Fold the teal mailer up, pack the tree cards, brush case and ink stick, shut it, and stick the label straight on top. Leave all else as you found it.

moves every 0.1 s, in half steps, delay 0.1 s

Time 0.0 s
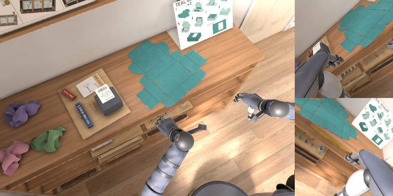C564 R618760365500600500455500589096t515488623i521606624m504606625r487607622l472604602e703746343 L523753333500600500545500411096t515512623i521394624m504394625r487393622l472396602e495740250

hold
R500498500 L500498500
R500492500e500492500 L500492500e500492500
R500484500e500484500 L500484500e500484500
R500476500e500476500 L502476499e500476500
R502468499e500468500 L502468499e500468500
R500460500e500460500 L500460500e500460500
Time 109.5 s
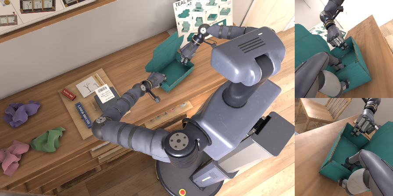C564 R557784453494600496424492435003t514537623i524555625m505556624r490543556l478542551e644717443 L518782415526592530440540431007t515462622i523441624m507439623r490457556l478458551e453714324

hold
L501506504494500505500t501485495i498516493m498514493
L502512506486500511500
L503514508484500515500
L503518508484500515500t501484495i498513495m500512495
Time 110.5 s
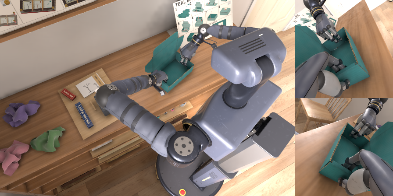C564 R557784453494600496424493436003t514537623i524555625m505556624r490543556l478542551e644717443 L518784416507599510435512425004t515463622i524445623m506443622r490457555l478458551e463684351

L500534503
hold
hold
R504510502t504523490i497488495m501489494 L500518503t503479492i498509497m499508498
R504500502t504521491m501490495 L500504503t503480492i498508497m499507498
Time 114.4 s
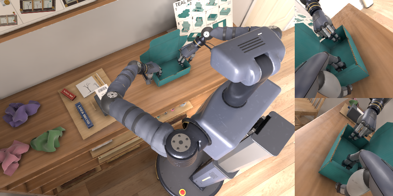C564 R555783453493600498409492458031t515524624i523570625m506570626r490540566l478539559e649712442 L508784428507600506417509445032t515476624i523430626m506430626r490460567l479461558e462703347

Ll500500502
hold
R500506500t500497500i500503500m500503500 Lt500503501i500497500m500497500
R500488500t500489500i500511500m500511500 L500490503t500511501i500489500m500489500
R499466498t500488500i500511500 L500470503t500511500m500489500r500499501
R498446497r500500499 L500454500r500500499
R496438491500504500500r500501497 L500448497r500499497
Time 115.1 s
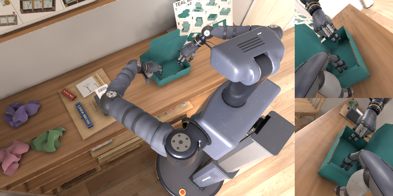C564 R555779453493600497409493458051t515514624i523580625m506580626r490540570l479539559e650709442 L507780428507600505417509445051t515486625i523420626m506420626r490460569l478461560e461699346

R492438483500508503500r500500498 L500448497r500500498e493460500
R488440477500510503500r500500498 L500450497r500500498
R482440469498514504500 L498452491
R476440461496518505500 L497452482
R471442452498520507500 L495450474
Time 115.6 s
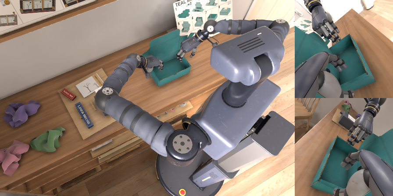C564 R552762447490599497406490467055t515511624i523581625m506581626r490540567l479539559e654701442 L507766427507600505417509445055t515488624i523419626m506418626r490460566l478461560e458689344

R468442444498524507500 L495448464
R465442436498528507500 L495446456e478452461
R464444435497528510500 L492448453e481450462
R474462455498520507500 L495466466
R488486481 L498488487
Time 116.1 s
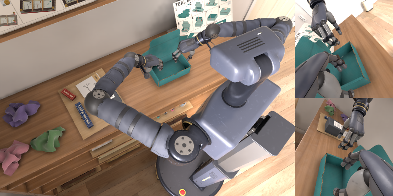C564 R542747432483598499402483489055t515511624i523581625m506581626r490540567l479539559e653700443 L506752416507600505417509445055t515488624i523419626m506418626r490460566l478461560e452677334

R497500500498502501500
hold
hold
hold
hold
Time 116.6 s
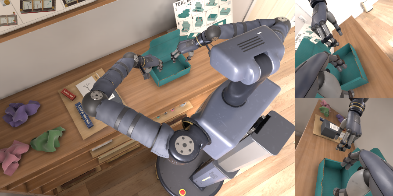C564 R542746431482598498402482491055t515511624i523581625m506581626r490540567l479539559e653700443 L506752416507600505417509445055t515488624i523419626m506418626r490460566l478461560e452677334

R500500497 L500500497
R500500497 L499500496
L499498496
R500498497
hold
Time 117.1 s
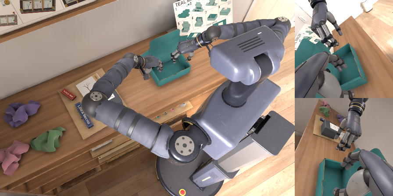C564 R542746431482598498402482491055t515511624i523581625m506581626r490540567l479539559e653700443 L506752415507600505417509445055t515488624i523419626m506418626r490460566l478461560e452677334

hold
hold
B500500492
B500500478
R503500500 B500500461
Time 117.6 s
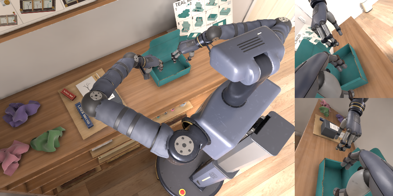C564 R544746431482598499402482494055t515511624i523581625m506581626r490540567l479539559e656700441 L508752416508600505416509447055t515488624i523419626m506418626r490460566l478461560e452677337

L504500502 B500500448
B500500437
R503500500 L504500502 B500500431
B500500430
R502500499 B500500434
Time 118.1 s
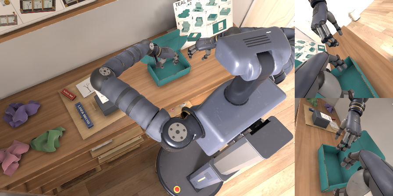C564 R570746436482598503403482517055t515511624i523581625m506581626r490540567l479539559e681699419 L531752431509600503406509468055t515488624i523419626m506418626r490460566l478461560e459677366

B500500441
B500500452
R497500500 B500500467
L496500498 B500500484
R494500499
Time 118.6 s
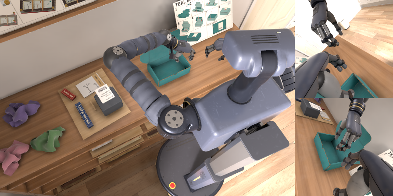C564 R588746436483598506407482531055t515511624i523581625m506581626r490540567l479539559e694699402 L548752436509600501402509483055t515488624i523419626m506418626r490460566l478461560e466677384

L494500499
hold
hold
hold
Li500498500
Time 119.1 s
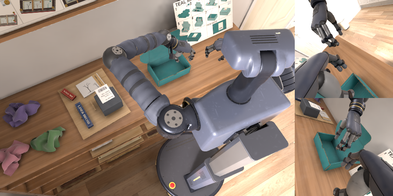C564 R587746436483598506407482531055t515511624i523581625m506581626r490540567l479539559e694700403 L548752436509600502402509483055t515488624i523419626m506418626r490460566l478461560e466677383

Lt500508501i500489499m500495500r500500502
Lt497525498i499475495m500485498r499498517l501501510
Lt500539490i498465489m499467492r497468545l498489534
Lt499535486i498467486m498460485r496426542l494451543
Lt501525484r499418520l490416514
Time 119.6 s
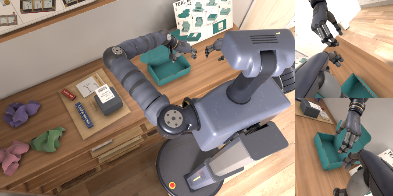C564 R587746436483598506407482531055t515511624i523581625m506581626r490540567l479539559e694700403 L548752436509600502402509483096t514524617i522384616m505388619r487432611l477450595e466677383

Lt499512490i499487491l492430494
Lt501505494m500493495r501478492l498463482
Lm500496497r500489494l500490491
L488500494500496500500t501495504i500507505m500505505r500501504l503505505
L455498474500486500500t501488510i500512510m500511510r500508508l502510509
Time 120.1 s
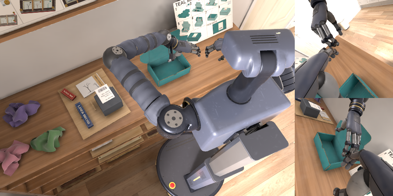C564 R587746436483598506407482531055t515511624i523581625m506581626r490540567l479539559e694700403 L547752436509600502402509482096t515535607i521372608m504371610r487372607l470379588e465677382

L421496454498476501500i500511509m500512509r500511509l502511510e442466436
L406494445498472501500t500490507i500511508m500513509r500513509l501511508e434464419
L406496445498472501500i500512508m500513508r500513508l500511507e442466416
L409496446498472501500t500496502i500512507m500512506r500513506l500510506e448470411
L410496447498472501500t500496502i500514505m500513503r500513503l500507505e447492402
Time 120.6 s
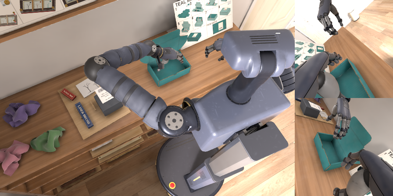C564 R587746436483598506407482531055t515511624i523581625m506581626r490540567l479539559e694700403 L523751422508600503409508458096t515521618i521391623m504392625r488392621l472398603e450669361

L408496447497472502500t500494503i500514503m500512501r500512500e444516389
L404498445496472501500t500492504m500512500r500511500l500504502e449534378
L402496443497472500500t500490504i500512500m500512500r500511500l500508503e458546371
L401496442498470501500t500489503i500511500m500512500r500512500l500512503e471542364
L400496443498470504500t500490502i500510500m500512500r500512500l500512502e486542368
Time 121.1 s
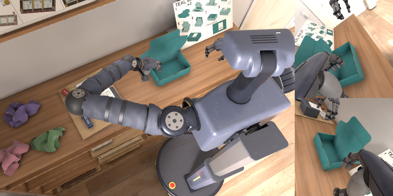C564 R587746436483598506407482531055t515511624i523581625m506581626r490540567l479539559e694700403 L497750408506600503424507435083t515509624i521411626m504411625r488411622l473412609e437677328

L400496443497470502500t500490501i500509500m500506500r500505500l500502500
L397496443497468502500t500487500i500504500m500505500r500505500
L394496439497468502500t500488500i500504500m500503500l500500499
L393496438497468502500t500489500
L392496439497468502500t500499500i500502500l500503500
